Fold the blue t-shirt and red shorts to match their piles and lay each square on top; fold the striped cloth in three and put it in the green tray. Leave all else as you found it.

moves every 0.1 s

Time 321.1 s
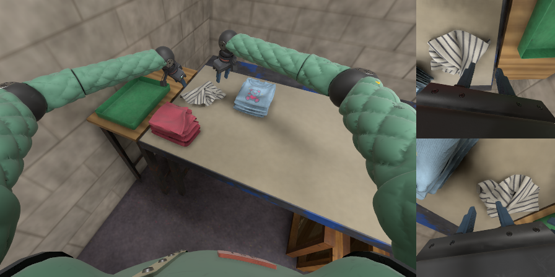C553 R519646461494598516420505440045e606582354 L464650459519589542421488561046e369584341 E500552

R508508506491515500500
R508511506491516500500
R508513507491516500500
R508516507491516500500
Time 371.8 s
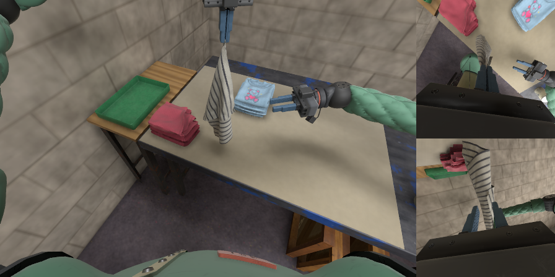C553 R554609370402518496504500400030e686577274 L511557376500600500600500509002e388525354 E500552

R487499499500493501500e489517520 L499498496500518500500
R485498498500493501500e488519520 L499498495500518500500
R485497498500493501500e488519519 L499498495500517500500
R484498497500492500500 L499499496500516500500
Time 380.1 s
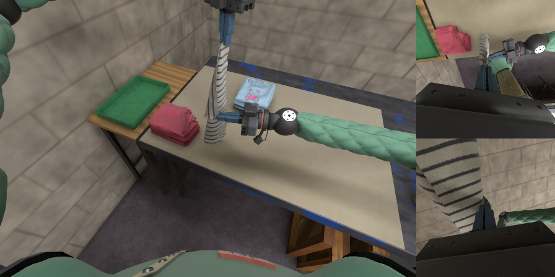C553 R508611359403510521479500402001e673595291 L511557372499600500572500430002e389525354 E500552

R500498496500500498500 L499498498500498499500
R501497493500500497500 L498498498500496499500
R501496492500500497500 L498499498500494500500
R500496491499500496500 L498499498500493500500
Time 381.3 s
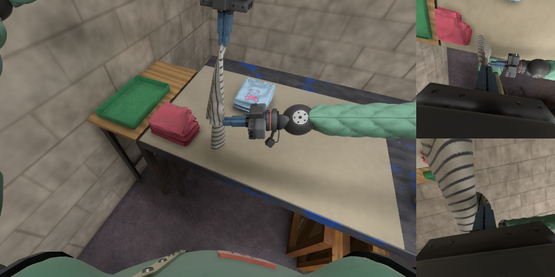C553 R512609350406526521478500402001e678561297 L510557371500600500591500458002e387522353 E500552

R506494492499499494500 L497499497500488500500
R507495493499499494500 L497498497500488500500
R508495494500498495500 L497498497500487500500
R509495494499497495500 L497499497500486500500
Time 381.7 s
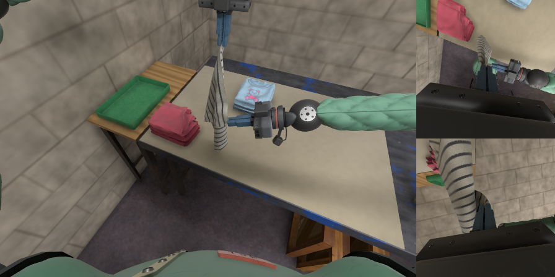C553 R516607348408533519480500402001e679549296 L509557370500600500597500475002e386522353 E500552

R511494494499497494500 L497499497500485500500e499497499
R512493494499497494500 L496499497500485500500
R513494494500496494500 L495498496500485499500
R513495494500496494500 L496499496500485499500
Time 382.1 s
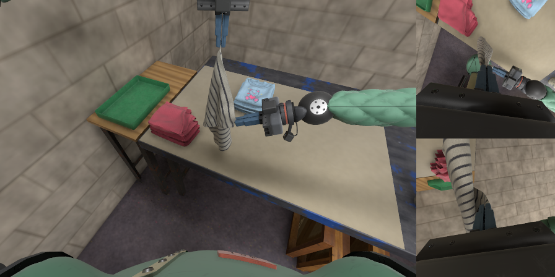C553 R522605346410541514485501401001e681546290 L508557369500600500600500496002e385520351 E500552

R514494495499496494500 L496499497500485500500
R514493496499497494500e504496490 L496500497500484500500
R513493497499497494500e505495491 L495500497500484500500
R512493497500496494500e502497494 L495500497500483500500
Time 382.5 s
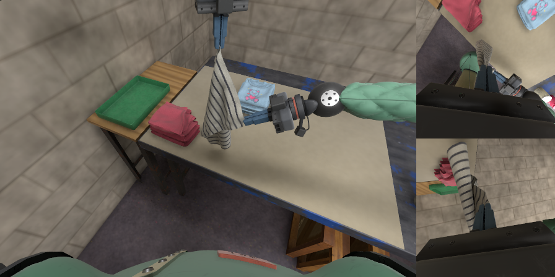C553 R528603345413548509489500401001e684544284 L507558369500600500598500519002e383518351 E500552

R511494498499496494500e502496496 L494500497500483500500
R510493500499496494500e499496500 L495499497500482500500
R507494501500495494500e497494505 L495500496500483500500
R505494503500494493500e495495510 L495500496500482500500
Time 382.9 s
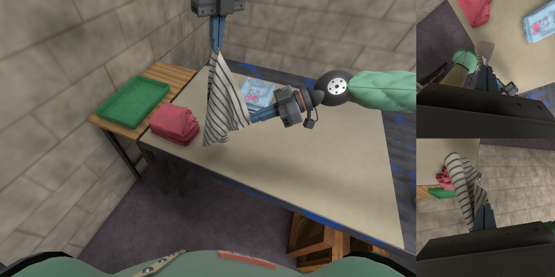C553 R532601345417555503496500400001e685542282 L505559368500600500590500543002e381517349 E500552

R504493505501493493500e495493512 L495500496501482500500
R504493507501492493500 L495501496500482500500
R505493509502492493500 L495502496500482500500
R505493510502492494500 L494502496500481500500e498498498
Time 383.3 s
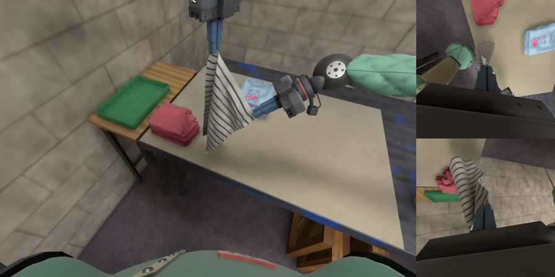C553 R535599349423563496507502400001e683539286 L504560367500600500576500565002e379515348 E500552

R506493511501492494500 L494502495500481500500e498497498
R507492512501492493500 L495502494500481500500e498497498
R507492514502492493500 L495502495500482500500
R507493514502492493500 L494503495500482500500
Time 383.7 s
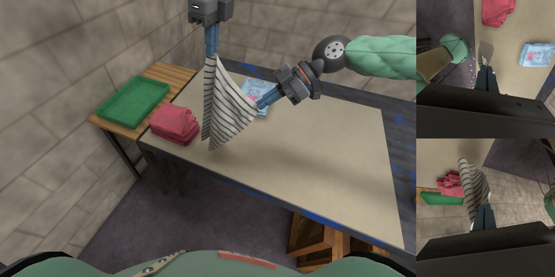C553 R538596355429570489518503402001e681536291 L502561365500600500557500583002e378513346 E500552

R507494515502492493500 L494503495500482500500
R507493516502492493500 L495504495500481500500
R507493515501492494500e487490520 L495504495500481500500
R507493515501492494500 L495504495500481500500
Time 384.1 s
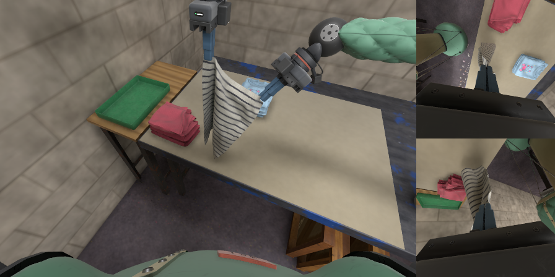C553 R542594361438576482530502405001e677532296 L500563364500600500532500595002e376512345 E500552

R507494515502492493500 L494504495500482500500
R506494514502492493500 L494504495500482500500e498498498
R506494513502492493500 L495504495500482499500
R506495513502492493500 L495504495501482499500
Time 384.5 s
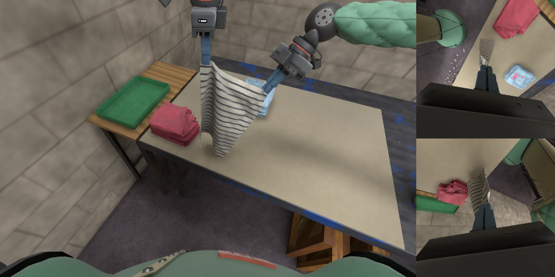C553 R545592368447582478541502409001e673528302 L498566362500600500507500600002e374510343 E500552

R505496512502492493500 L495506495500483500500
R503496511503492494500e485491519 L495505496500483500500
R501496511505491494500e484489519 L496506496500483500500
R499495512506490494500 L496506495500483500500
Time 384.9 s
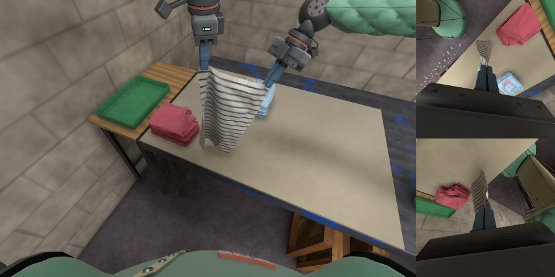C553 R547591373458587476552502414001e669524307 L497569361500600500483500598002e372510342 E500552

R495496512506490493500 L495506495500484500500
R492496514507490493500 L495506495500483500500
R489496514507490494500 L495507496500484500500
R488496515506491494500 L496508496500484500500e500500500
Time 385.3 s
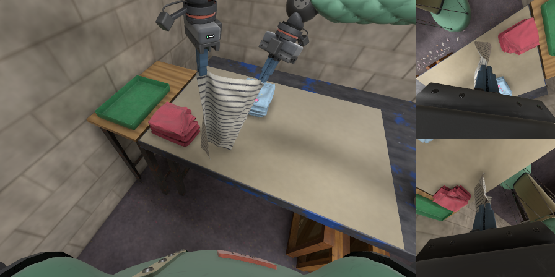C553 R544590379469593479564504423001e662520314 L496572360500600500460500592002e371510341 E500552

R486496515506491494500 L496508496500485500500
R485496515506491495500e473489525 L496507496501485500500
R484497514506492495500 L496508495500486500500
R483497515506492495500 L497508495500486499500
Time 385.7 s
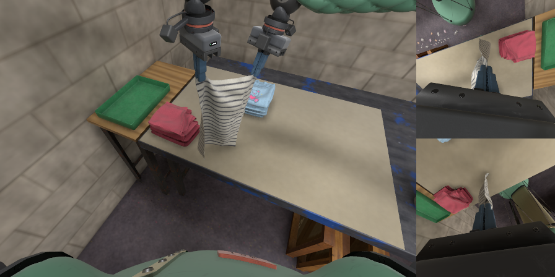C553 R538589386478596484573505432001e654515322 L495576358500600500442500582002e371509340 E500552

R481497515505492495500 L497508496500487499500
R481497516505492495500 L497508497500487500500
R481497515505492495500 L497508496500487500500
R483498513505493496500e474495520 L497507496500489500500
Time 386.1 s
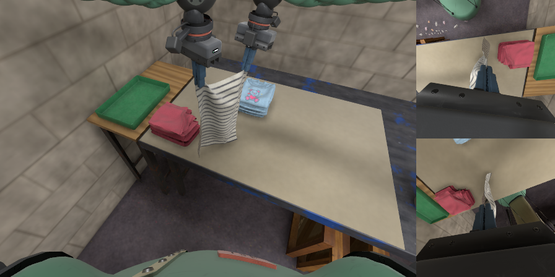C553 R531589393486598488580504441001e644512330 L494580357500600500428500569002e370510340 E500552

R489498507 L497504497500493500500
hold
R500498499
L501498498
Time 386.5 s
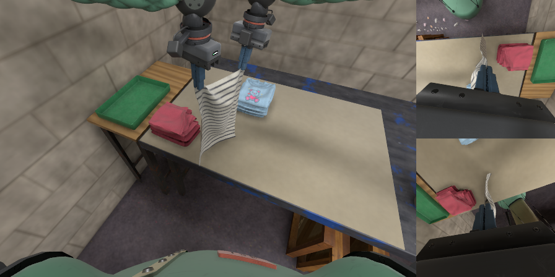C553 R529589394487599489582504442001e641510332 L493581357500600500425500567002e370510340 E500552

hold
hold
hold
L500499499
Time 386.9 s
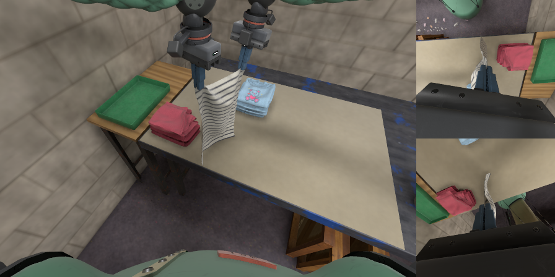C553 R529589394487599489581504442001e641511332 L493581357500600500425500567002e370510340 E500552

hold
hold
hold
R499498498500499499500
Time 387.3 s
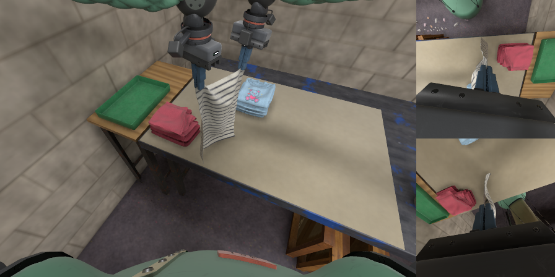C553 R529589394487599489582504442001e641511332 L494581357500600500425500567002e370510340 E500552

hold
R495498502501498499500 L498501498501497500500
R489498508503496498500 L498504497501493500500
R484498512504494497500 L497506497500490500500
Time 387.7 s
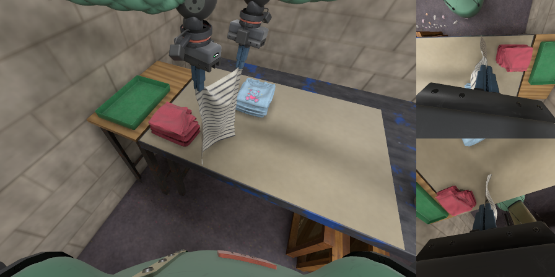C553 R526589396490599491584504446001e638510334 L493582357500600500421499562002e370510340 E500552

R482498512504494496500 L497507497500490500500
R483498511504495496500e474497516 L497506497500491500500e500503501
R484498510504495497500e475496515 L498506497500491500500e500503501
R486497509504495497500 L498505497500491499500e500504501
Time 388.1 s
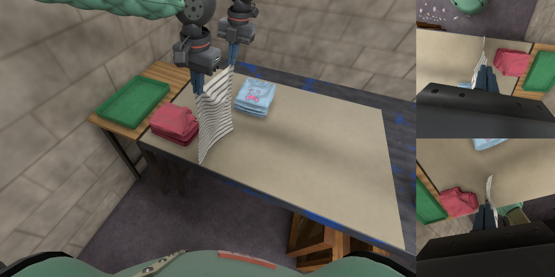C553 R520588401496600496588502453001e630507338 L493585356500600500414500551002e370510339 E500552

R487497508503495497500 L499505497500492500500e500507503
R488498508503496497500 L499504497500493500500e501506503
R489499508503496498500 L499505497500494500500
R492498505 L499503498500495500500
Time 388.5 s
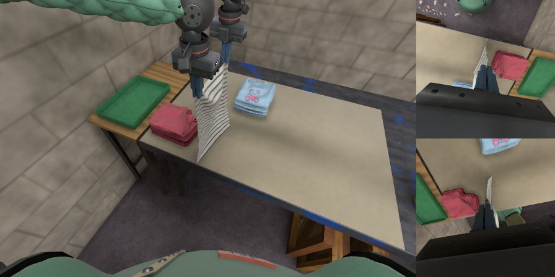C553 R515588405499600500591500458001e623505342 L492588355500600500409500542002e370511339 E500552

R496498501501498499500
hold
hold
hold
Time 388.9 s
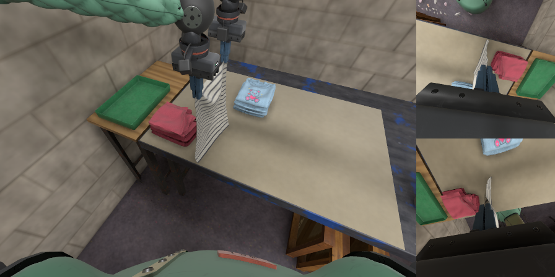C553 R515588405500600500591500459001e622505342 L492588355500600500409500541002e370511339 E500552

hold
hold
R501499499
hold
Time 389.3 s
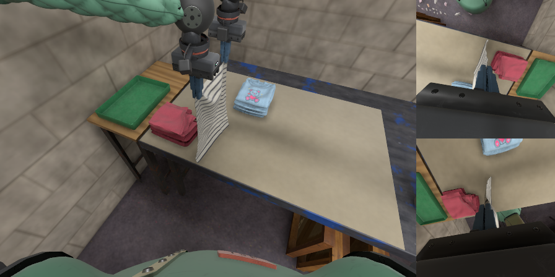C553 R515588405500600500591500459001e622505342 L492588355500600500409500541002e370511339 E500552

hold
hold
hold
hold
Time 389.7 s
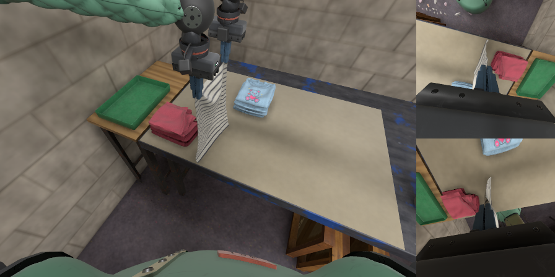C553 R515588405500600500591500459001e622505342 L492588355500600500409500541002e370511339 E500552

hold
hold
hold
hold
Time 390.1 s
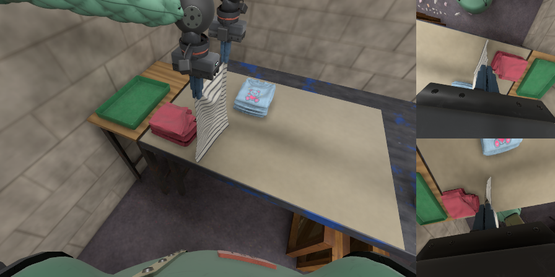C553 R515588405500600500591500459001e622505342 L492588355500600500409500541002e370511339 E500552

hold
R506496497 L505496496
R512493495 L511493493
R517491493 L517491491
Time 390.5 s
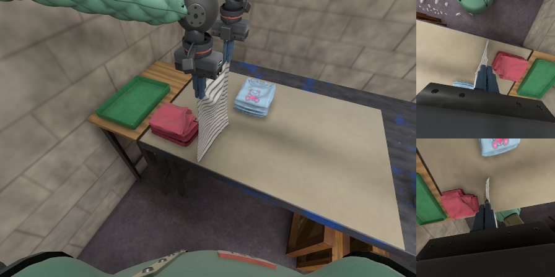C553 R518587404500600500591500459001e625505341 L495587354500600500409500541002e372510340 E500552

R520490492 L519491490
R522489491e513501492 L521490489
R523489491e515501490 L522490488
R525492489e517503489 L524491487e524494510
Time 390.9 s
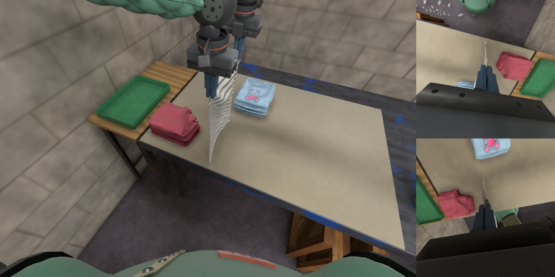C553 R527583401500600500591500459001e632504336 L503583350500600500409500541002e379507344 E500552

R527494489e519505489 L526494487
R529496488e522506487 L529496486
R531498486e522507486 L530498485
R533499486e524508484 L532499484
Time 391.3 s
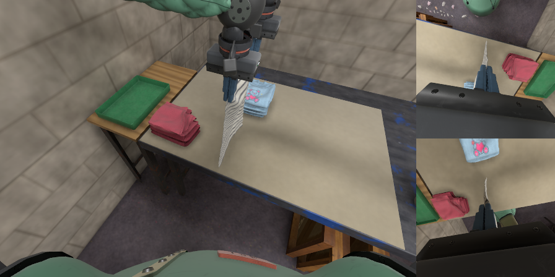C553 R539582397500600500591500459001e642505328 L515582344499600500409500541002e391503348 E500552

R533498486e524508483 L533498483
R534499485e525509481 L534499482
R534499484e524509480 L533499482
R535498484e525512479 L534499482
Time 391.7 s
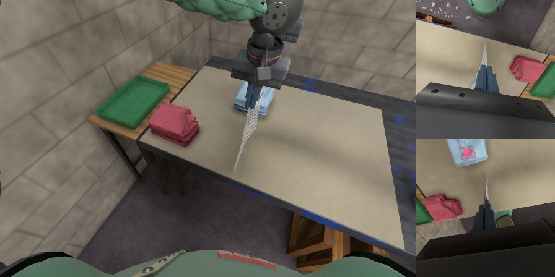C553 R554582391500600500591500459001e653507318 L529582338499600500409499541002e406501352 E500552

R537498484e526512477 L536498482
R537499483e525512476 L537499482
R537499483e525512474 L537499482
R536499483e523513474 L535499482
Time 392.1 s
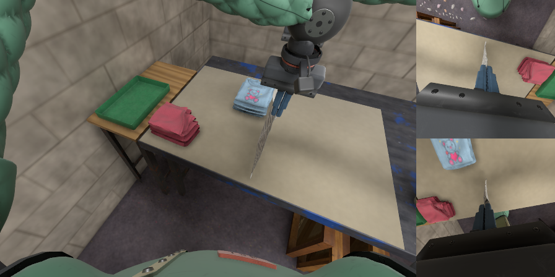C553 R569583385500600500591500459001e665511306 L545583331499600500409499541002e423499355 E500552

R536498484e522514474 L535499481
R535498484e521514474 L534499482
R534499484e520515474 L534500482
R532500485e518514475 L533500484
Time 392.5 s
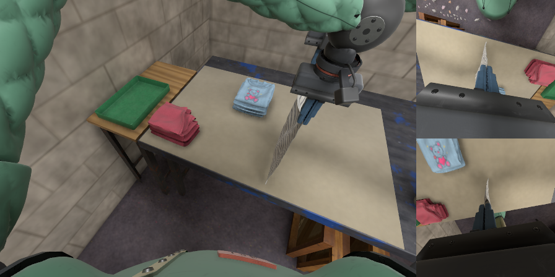C553 R584583379500600500591500459001e674516293 L559583324499600500409499541002e439498356 E500552

R532500485e517515475 L532500484
R529499485e515513476 L529499485
R528499486 L527499485
R525499487 L525499486
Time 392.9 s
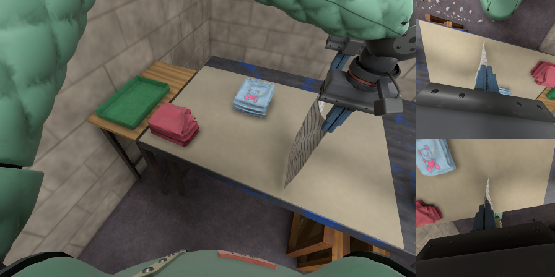C553 R596583373500600500591500459001e681522282 L571583319499600500409500541002e453498355 E500552

R524499488 L524499487
R522499489 L522500489
R519499490 L519500490
R516499491 L516499491
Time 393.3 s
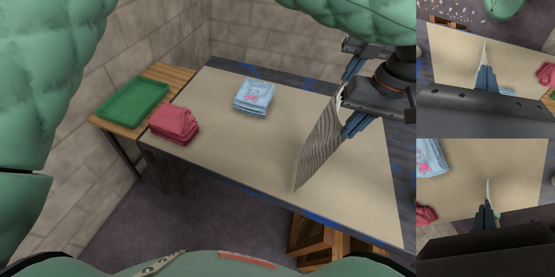C553 R605584369500600500591500459001e685528273 L580584315499600500409500541002e463499354 E500552

R513498492 L513499491
R507498495 L507499495
hold
L499498499
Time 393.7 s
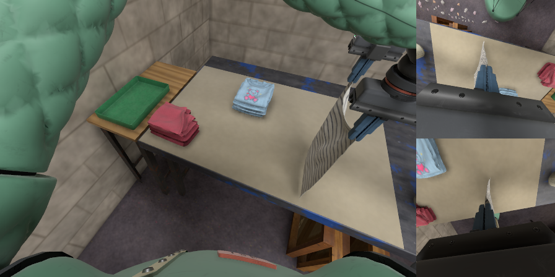C553 R608584368500600500591500459001e686530270 L583584314500600500409500541002e467499353 E500552

hold
hold
L499499498
R499498498
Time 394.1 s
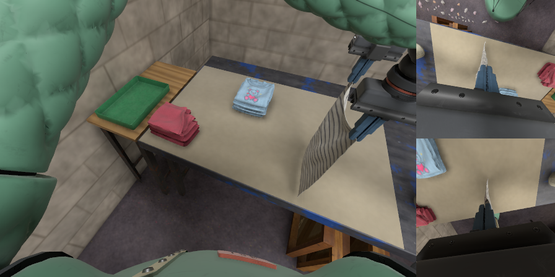C553 R609584368500600500591500459001e687530269 L584584313500600500409500541002e467499353 E500552

R498498498 L498499498
hold
hold
hold
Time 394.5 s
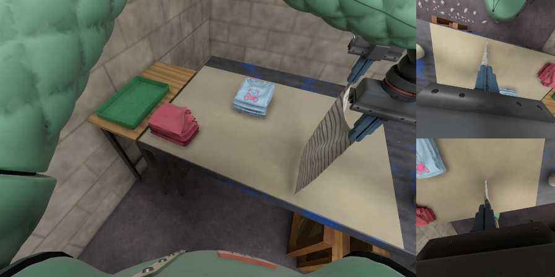C553 R608584368500600500591500459001e687530270 L583584313500600500409500541002e467499353 E500552

hold
hold
hold
hold
